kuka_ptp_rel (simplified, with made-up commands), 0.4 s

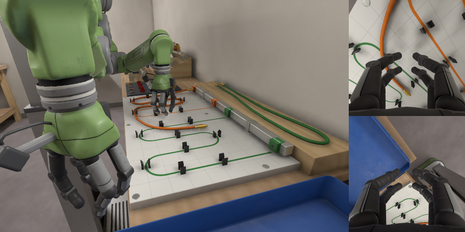R joints 89 -30 87 54 124 143 -107, 87 -575 77, 0 0 -100, -78 62 0, 24, tips 18 -20 147, 18 19 147, -18 20 147, -18 -20 147. L joints -56 -14 50 76 120 149 41, 294 -121 18, -1 1 -100, 69 72 0, 22, tips 19 19 147, 18 -19 146, -18 -18 147, -18 19 147. Torso joints 787. Base. Camera 150 -815 299, 24 89 -40, 96 -27 -3

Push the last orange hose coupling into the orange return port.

R: PTP_REL {A1 0.01, A2 -0.15, A3 0.09, A4 0.10, A5 -0.02, A6 0.03, A7 -0.03}
R: GRIP(24.5)
L: PTP_REL {A1 1.57, A2 26.20, A3 -18.56, A4 -11.46, A5 6.83, A6 -8.38, A7 31.18}
L: GRIP(24.4)
